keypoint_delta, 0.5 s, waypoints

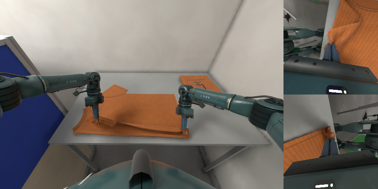R 236 530 311, 0 83 -56, -1 -56 -83, 4. L -253 477 352, -1 89 -46, 0 46 89, 3. Base. Head 0 42. Camera 589, 0 67 74, 100 0 0

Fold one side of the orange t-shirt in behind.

R498481470501505510501512516 L500467427500499498500503506 B500500500
